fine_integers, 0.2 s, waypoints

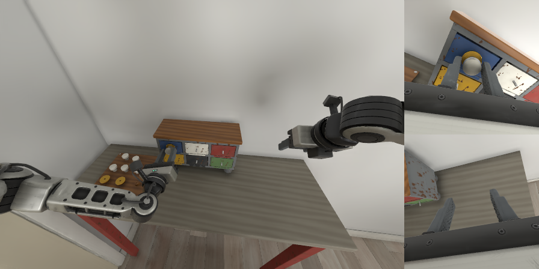R 472 -216 236, 56 2 -83, 5 -100 0, 62. L 475 200 146, 100 4 0, 4 -96 29, 36. Base. Camera 125 14 526, 78 12 -62, 16 -99 0
47164,-21593,23582,-29895,-694,-9253,6250,47485,20012,14626,20751,3497,20841,3566,0,0,0

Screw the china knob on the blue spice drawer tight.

47103,-21567,23527,-29787,-669,-9476,6250,47501,20019,14659,14183,10867,14653,3566,-1,2,1
